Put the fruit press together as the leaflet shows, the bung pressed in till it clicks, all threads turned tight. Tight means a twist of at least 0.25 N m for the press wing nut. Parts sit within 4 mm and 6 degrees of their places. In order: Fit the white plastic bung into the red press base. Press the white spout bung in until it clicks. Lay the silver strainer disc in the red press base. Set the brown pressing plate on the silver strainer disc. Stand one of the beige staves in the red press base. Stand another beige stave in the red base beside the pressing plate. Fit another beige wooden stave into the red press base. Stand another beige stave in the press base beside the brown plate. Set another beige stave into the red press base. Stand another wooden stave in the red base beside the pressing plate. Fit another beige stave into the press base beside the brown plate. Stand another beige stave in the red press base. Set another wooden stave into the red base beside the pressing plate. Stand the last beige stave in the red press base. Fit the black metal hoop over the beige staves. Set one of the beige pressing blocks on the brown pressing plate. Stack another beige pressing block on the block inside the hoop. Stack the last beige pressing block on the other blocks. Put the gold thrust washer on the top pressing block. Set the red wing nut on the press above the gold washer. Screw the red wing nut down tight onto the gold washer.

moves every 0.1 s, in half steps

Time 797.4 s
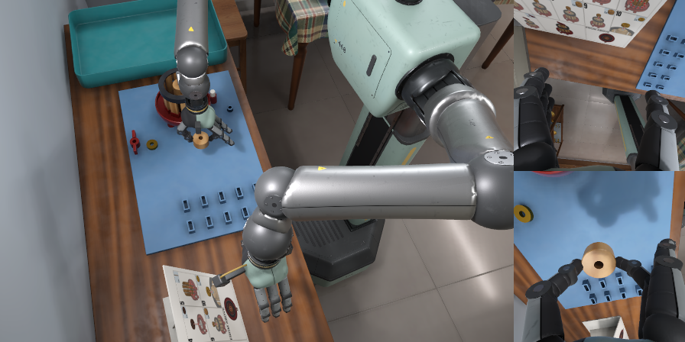C560 R472761427499600500600501504042t500469645i523584643m500528646r477588641e474659493 L514711306499600500460500592126t500576645i523426647m500426647r477426647e587620310

R466454594501538498500e514474591
R466452592500538500500e520470586
R468452593500536500500e526462580
R467450595500538500500e531464577
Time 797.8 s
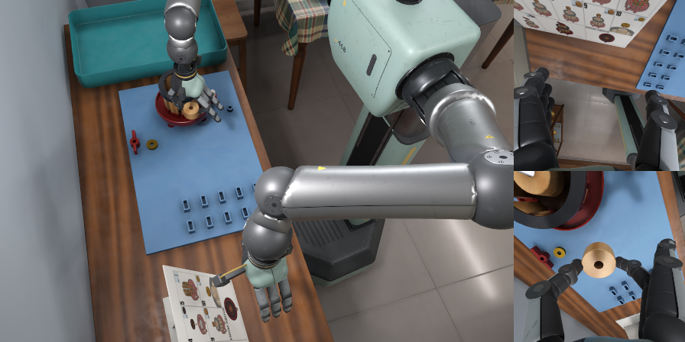C560 R465751447500600500597500476042t500469645i523584643m500528646r477587641e478652513 L514711306499600500460500592126t500576645i523426647m500426647r477426647e587620310

R466450594500538500500e533478576
R466452592500538500500e535478568
R466452594502538501500e537472560
R471466583502534501500e532486550
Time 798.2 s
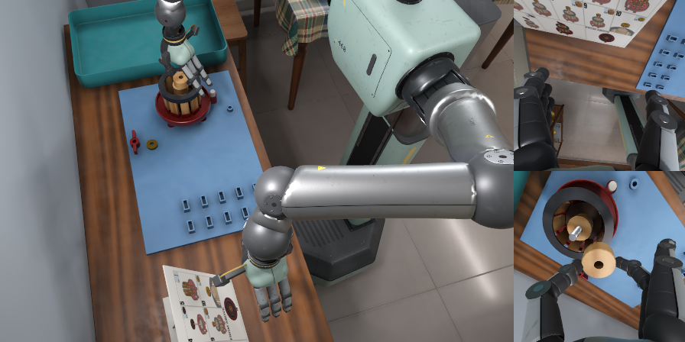C560 R457741467500600500586500449042t500469645i523584643m500528646r477587641e487646530 L514711307499600500460500592126t500576645i523426647m500426647r477426647e587620310

R479492561500526500500e519506534
R487506538500516500500
R496504515
hold
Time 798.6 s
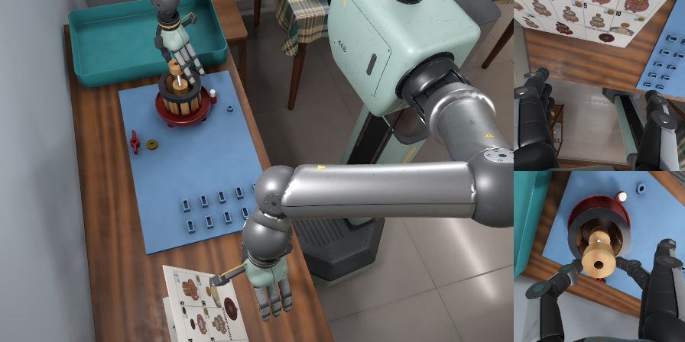C560 R453740476500600499578499438042t500469645i523584643m500528646r477587641e490647536 L514711307499600500460500592126t500576645i523426647m500426647r477426647e587620310

R502498499502500501500
hold
hold
hold
hold
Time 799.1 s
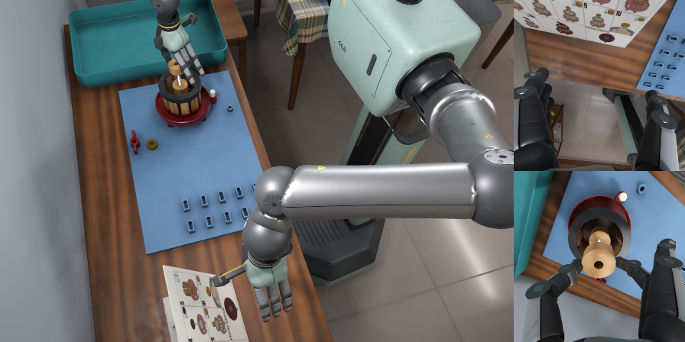C560 R453740476500600500578500438042t500469645i523584643m500528646r477587641e490647536 L514711307499600500460500592126t500576645i523426647m500426647r477426647e587620310

R504498499
hold
hold
hold
R502504499501500498500
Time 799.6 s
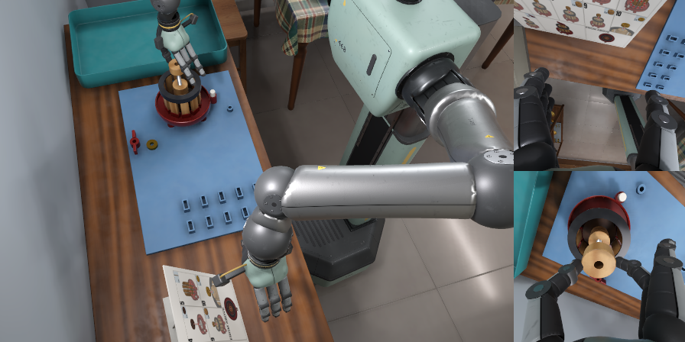C560 R454740476500600500578500438042t500469645i523584643m500528646r477587641e490647536 L514711306499600500460500592126t500576645i523426647m500426647r477426647e587620310

R502510499
R500512500501498498500
R500512500
R502520501
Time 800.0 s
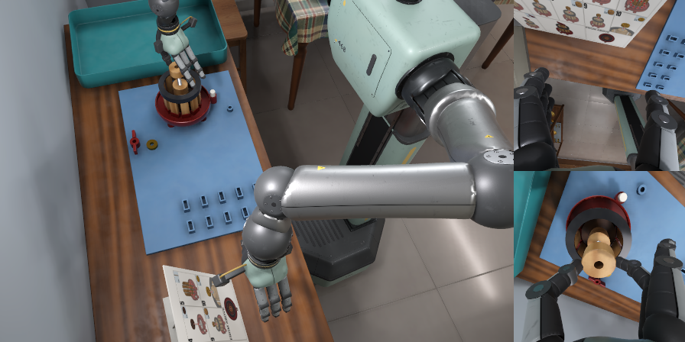C560 R453744475502600501579499439042t500469645i523584643m500528646r477587641e488648534 L514711306499600500460500592126t500576645i523426647m500426647r477426647e587620310

R504528501
R504538501
R502546501
R502544501
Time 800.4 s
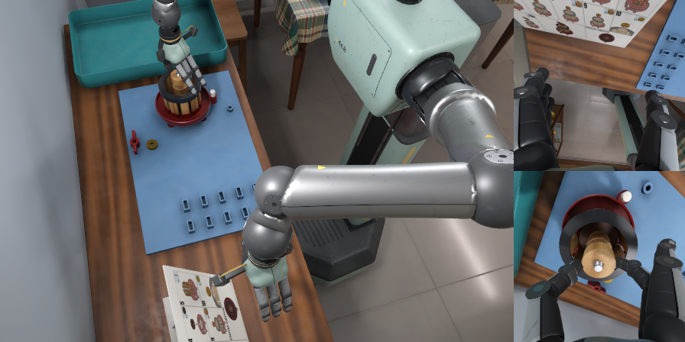C560 R454753475502600501579499439042t500469645i523584643m500528646r477587641e487652533 L514711307499600500460500592126t500576645i523426647m500426647r477426647e587620310

R502532501
R504516501
hold
hold
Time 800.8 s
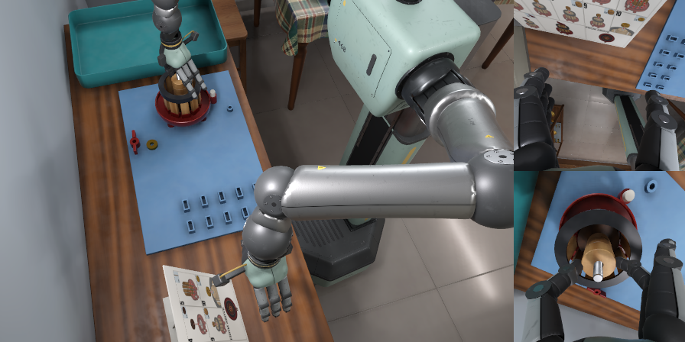C560 R454756475502600501579499439042t500469645i523584643m500528646r477587641e486654533 L514711307499600500460500592126t500576645i523426647m500426647r477426647e587620310

hold
Rt500507499i500504498m500490498
Rt500502500i500501499m500497500
Rt500499500i500499500m500501500
hold
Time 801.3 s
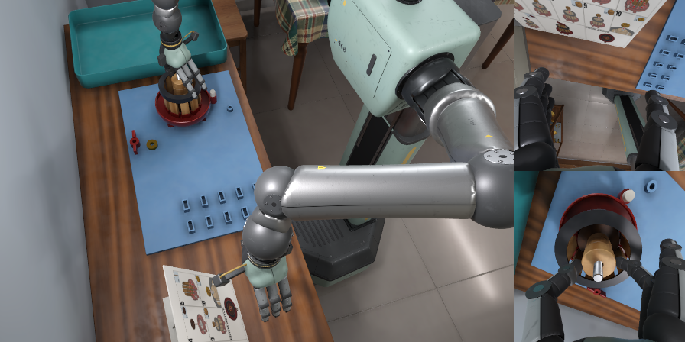C560 R454756475502600501579499439044t500468645i523584643m500529647r477587641e486654533 L514711306499600500460500592126t500576645i523426647m500426647r477426647e587620310

Rt500499500i500500501m500501500
Rt500499500i500502499
Rt500498500i500504498m500503500r500503498
hold
R502494501m500502500
R502474501i500506496r500506496e501482496
R499454498t500501500i500508494r500508494
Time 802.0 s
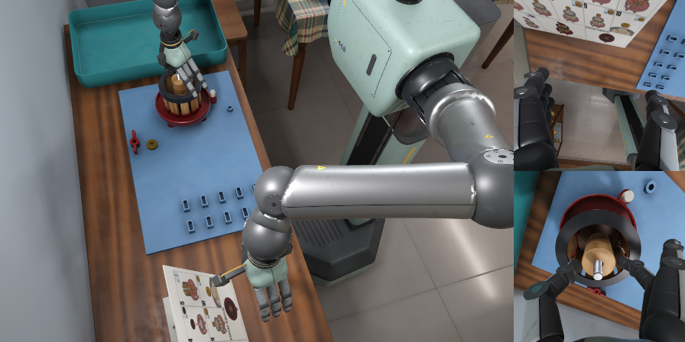C560 R454754476502600501579499439049t500466645i523589640m500532647r477591639e487652533 L514711307499600500460500592126t500576645i523426647m500426647r477426647e587620310

R491454481500504500500t500501500r500510492
R480472461500510500500t500501500r500506495
R465506440499514502500t500499500i500504497r500505495
R458542428500514500500t500499500i500510491r500503497
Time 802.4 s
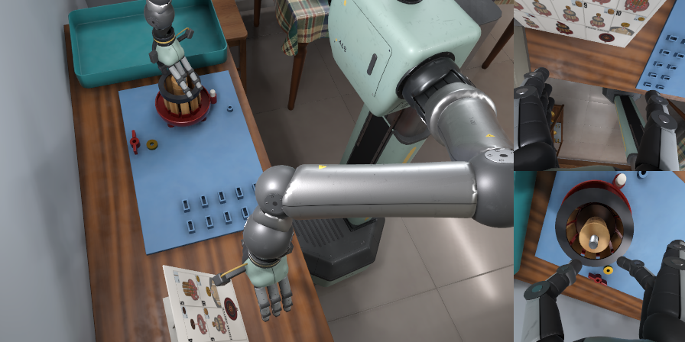C560 R449749468501600500575499434049t500466645i523593637m500532647r477600632e483650526 L514711307499600500460500592126t500576645i523426647m500426647r477426647e587620310

R454558421500516500500i500509492r500503497
R454558421499516502500i500507494
R455556423499516504500
R456558426499516504500
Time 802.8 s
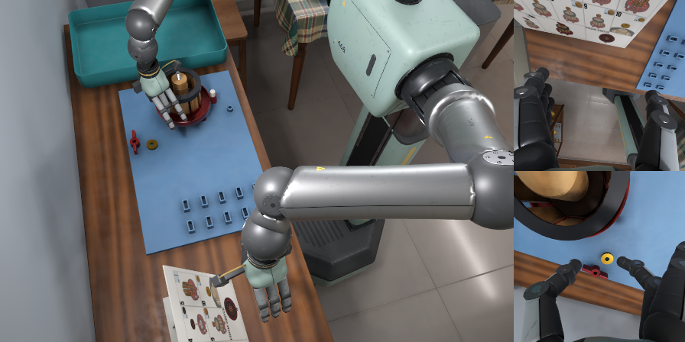C560 R438762450501600501566500425049t500466645i523601631m500532647r477602629e475657505 L514711306499600500460500592126t500576645i523426647m500426647r477426647e587620310

R462566434499514502500
R469578446499512502500e492554409
R479586463499508502500
R488580482498504501500
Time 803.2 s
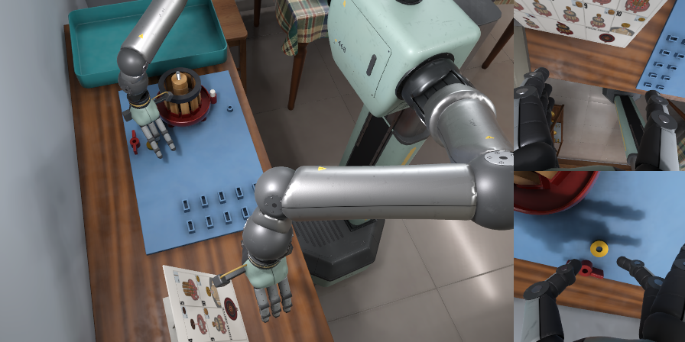C560 R432778438501600501559500420049t500466645i523603629m500532647r477602629e474668487 L514711306499600500460500592126t500576645i523426647m500426647r477426647e587620310

R497548497
R501514502
R503498505499500502500
hold
